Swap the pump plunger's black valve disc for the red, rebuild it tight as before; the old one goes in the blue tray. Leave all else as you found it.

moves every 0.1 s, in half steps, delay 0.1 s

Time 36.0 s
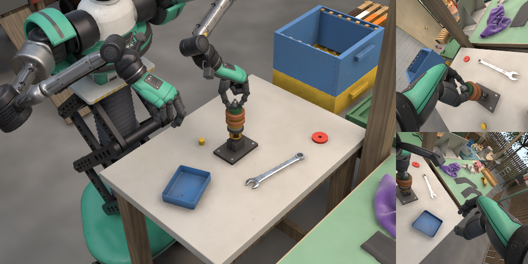C540 R466708511501600500594499466032t515523625i524570625m506570625r490540566l478539560e367699517 L510737562500600500402500482013t515473624i516434626m506457574r490460566l478461560e517673635

L479500498
L480498531
L500498548
L521498544i499508498
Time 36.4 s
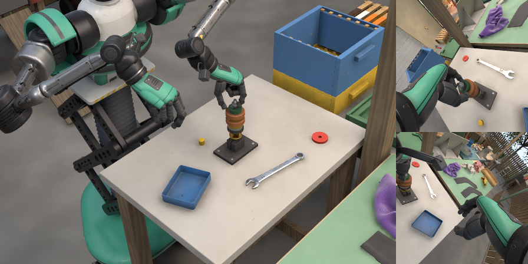C540 R466709511501600500594499466032t515523625i524570625m506570625r490540566l478539560e367699517 L507737561500600500402500482016t515473624i516427627m506457574r490460566l478461560e517673633

L538498513i500507498
L541500482i500502500e500500500
L521502459
L499498450i499499501
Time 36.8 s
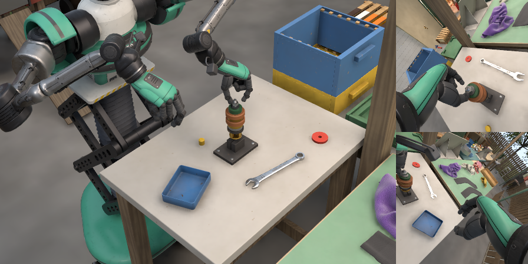C540 R466708512501600500594499466032t515523625i524570625m506570625r490540566l478539560e367699517 L513737565499600500402499482014t513475625i515435625m506457574r490460566l478461560e519673638

L475498463t508494500
L459500490t505494500
L462500524t501498500
L477498545e505480525
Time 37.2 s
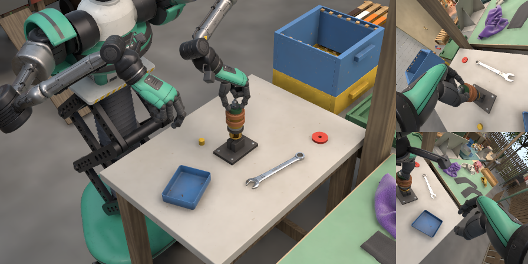C540 R466709511501600500594499466032t515523625i524570625m506570625r490540566l478539560e367699517 L509737558500600500402500482013t516473625i515434626m506457574r490460566l478461560e516673631

L507500550t499501500i500502499e507470538
L527498538i500508498e510480538
L538498504e507496518
L538498473i500501500e499504493
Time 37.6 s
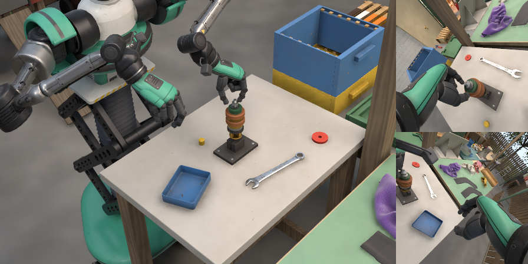C540 R466708511501600500594499466032t515523625i524570625m506570625r490540566l478539560e367699517 L510737566500600500402500482012t516472625i515433625m506457574r490460566l478461560e518669638

L516500453e486506466
L492500452t503496499e479504456
L469500474t504492499
L456500501t501497499
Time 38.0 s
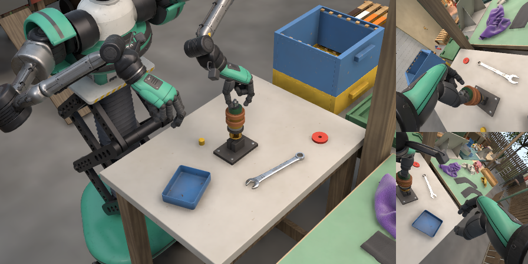C540 R466709511501600500594499466032t515523625i524570625m506570625r490540566l478539560e367699517 L513737559499600500402500482015t514475625i515434625m506457574r490460566l478461560e515670633

L466500531t500499500
L486498548
L512500547
L534498529t500501500i500507499
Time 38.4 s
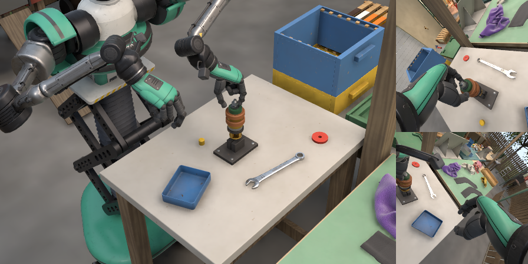C540 R467709511501600500594499466032t515523625i524570625m506570625r490540566l478539560e367699517 L507737563500600500402500482015t515472624i515428626m506457574r490460566l478461560e516669635

L542498495
L534498466i500501500
L506500452i500499500e483500466
L483500455t505494500i500499500
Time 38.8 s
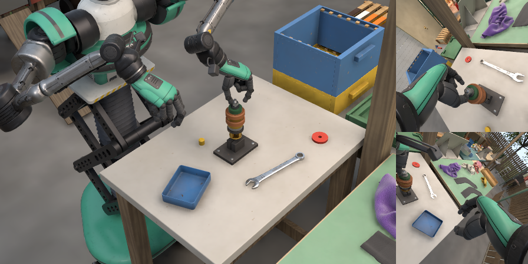C540 R466708511501600500594499466032t515523625i524570625m506570625r490540566l478539560e367699517 L514737563499600500402499483017t511478625i515434625m506457574r490460566l478461560e518671637

L465502481t504492499
L458500511t501498500
L471498537
L493498547t499501500
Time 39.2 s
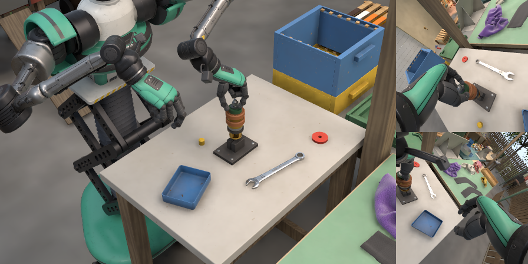C540 R466709511501600500594499466032t515523625i524570625m506570625r490540566l478539560e367699517 L508737559500600500402500482012t516472624i515433626m506457574r490460566l478461560e515670632

L508500526i499507499
L521498493i500507499
L519500482i500502500
hold
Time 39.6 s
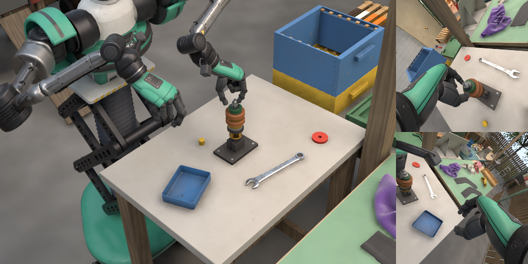C540 R466708511501600500594499466032t515523625i524570625m506570625r490540566l478539560e367699517 L509737563500600500402500482012t515473624i515434625m506457574r490460566l478461560e517670635

L503500497i500499500
hold
hold
L499500501
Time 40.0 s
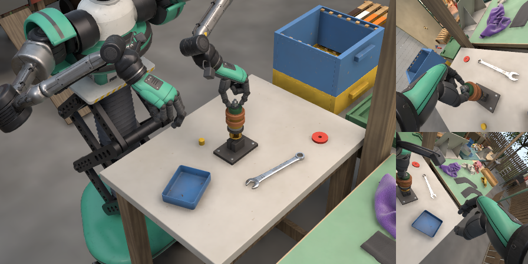C540 R466708511501600500594499466032t515523625i524570625m506570625r490540566l478539560e367699517 L511737562500600500402500482012t515473624i515434625m506457574r490460566l478461560e517671635

hold
hold
R521506524500496500500t500495500i500505500m500505500 L501470501t500506500i500494500e496484507
R542514551500490500500t500489500i500511500m500511500 L507444507499504501500t500512500i500488500e497472523
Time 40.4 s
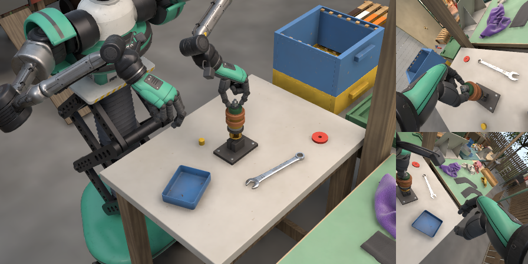C540 R467709511501600500594499466032t515523625i524570625m506570625r490540566l478539560e367699517 L510737562500600500402500482012t515473624i515434625m506457574r490460566l478461560e517671635

R558520570500488500500t500484500i500516500m500516500 L532450527493522504500t500516500i500484500e521482569
R566522578500486500500t500484500i500516500m500516500 L559476548487542507500t500514500i500486500e544504622
R572524584500484500500 L576492563483554508500e548528654
R573524583500486500500 L580498567482558510500e536546664
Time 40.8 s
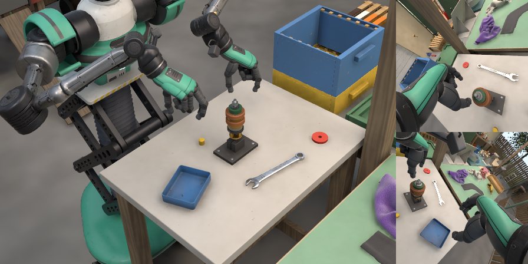C540 R479713526501600500597499475066t515507625i524587626m506587626r490540566l478539560e378700516 L518728568495600494400496503037t515489624i515417626m506457574r490460566l479461560e521668649

R570526580500486500500 L580504564483558511500e519558661
R567524580500486500500 L579504563483558511500
R566524578500484497500 L579504563483558511500
R567524580500484497500 L580504564482558510500
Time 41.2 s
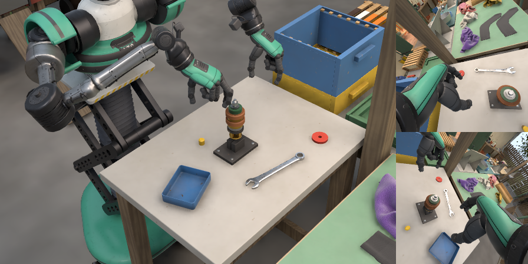C540 R494718543500600500599500486072t515503625i524590626m506590626r490540566l478539560e394701518 L535729581482597486411490545041t515491624i515415625m506457574r490460566l478461560e526679682

R567524580500486500500 L582504563483558508500
R566526575500488500500 L582506563483558508500
R549536555501490499500 L582504563482558510500
R529546533501492499500 L577504558482556510500
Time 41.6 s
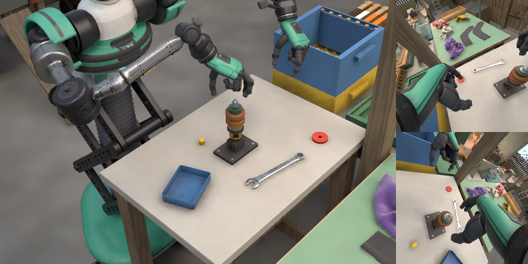C540 R509724559500600500600500496072t515503625i524590626m506590626r490540566l478539560e410702524 L552730594468594484439493579041t515491624i515415625m506457574r490460566l478461560e522690699

R511550514 L562502546484546507500
R501550504 L545500531490534504500
R499548499 L524498519494520503500
R499548499 L507498507497508500500
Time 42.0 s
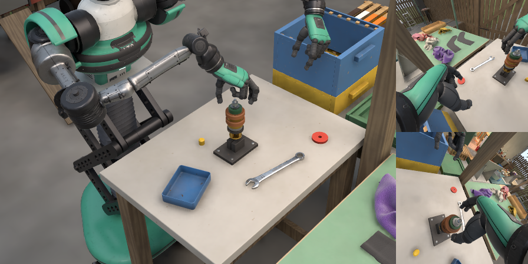C540 R511735562500600501600500499072t515503625i524590626m506590626r490540566l478539560e413706525 L564730603459590486465499594041t515491624i515415625m506457574r490460566l478461560e523693697

R497546500 L500500503
R497540500
R500526500
hold
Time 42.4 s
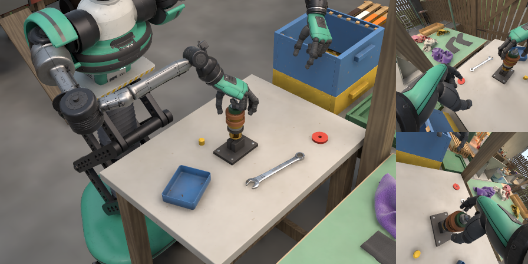C540 R511744562500600501600500499072t515503625i524590626m506590626r490540566l478539560e411711525 L564730603459590486466500594041t515491624i515415625m506457574r490460566l478461560e523693697

R500500500
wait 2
Rt500502500i500498500m500497500
Rt500504500i500496500m500495500
Rt500504500
Rt500504500i500496500m500495500
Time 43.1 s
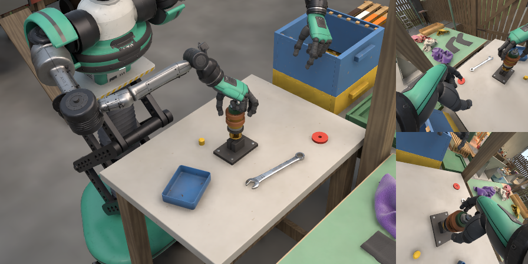C540 R511744562500600501600500499067t515506625i524588626m506587626r490540566l478539560e411711525 L564730603459590486466500594041t515491624i515415625m506457574r490460566l478461560e523693697

Rt500504500i500496500m500495500
Rt500504500i500496500m500495500
Rt500504500i500496500m500495500
Rt500504500i500495500m500495500
Rt500504500i500495500m500494500
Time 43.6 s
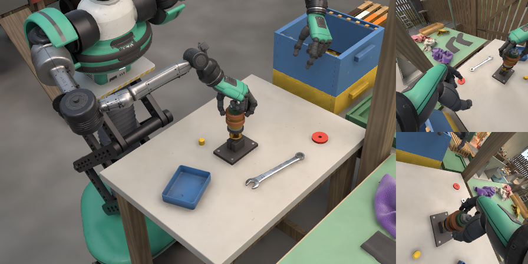C540 R511744562500600501600500499054t515511625i524581626m506580626r490540566l478539560e411711525 L564730603459590486466500594041t515491624i515415625m506457574r490460566l478461560e523693697

Rt500499500i500495500m500499500
Ri500495500
Rt500505500i500498500m500497499
Rt500513499i500496499m500493498r500500498l501501498
Rt501519498i499493499m500491498r500500497
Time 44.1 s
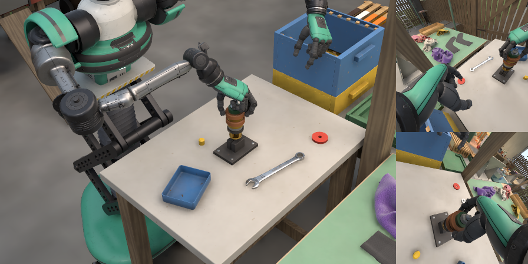C540 R511744562500600501600500499052t515511625i524578626m506578626r490540566l478539560e411711525 L565730603459590486466500594041t515491624i515415625m506457574r490460566l479461560e523693697

R499496501t501519498m500491498l501501497 L496500496
R500482500i499491499m500489498r500500497 L476504481500498500500e499494504
R500464500r500500497l501500498e506490500 L454510464500492500500
R499440499l500500498 L434514450500488500500
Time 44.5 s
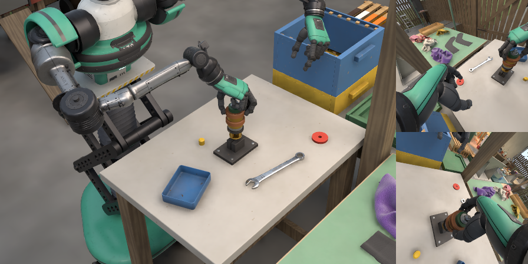C540 R511742562500600501600500499050t515513625i524578625m506578626r490540562l479540556e411711525 L561731601459590485465499594041t515491624i515415625m506457574r490460566l478461560e523692697

R496426499t501519497r500500497l500500498 L424518440500486500500e500500506
R489416489499502499500 L420516436500486500500e501490499
R476426476500506500500r500501497l500501498 L418518437500486500500e504490490
R459448456500508500500 L418518437500486500500e507492482
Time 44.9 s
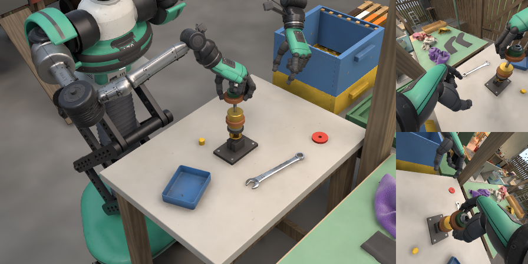C540 R510727561501600500600499498050t515513625i524578625m506578626r490540559l478540554e412705525 L545735588461590482456499590041t515491624i515415625m506457574r490460566l478461560e523692698

R448468439500510500500 L420518436499486499500e511490475
R440478430500512500500r500501498l500501498 L421518437497486500500e513488468
R440478430501514501500 L423518439499488501500e512482458
R440476433500514503500 L428516444500490500500
